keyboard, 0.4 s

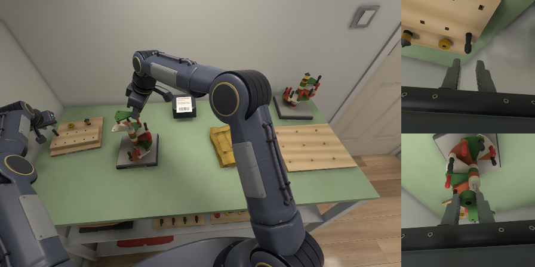R -234 493 522, -39 92 6, -17 0 -99, 25. L -661 623 579, -28 81 52, -88 0 -47, 25. Base. Head -15 49. Camera 728, 0 76 65, 100 0 0

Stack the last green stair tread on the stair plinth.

R> a33 r1 s6 q9 x10
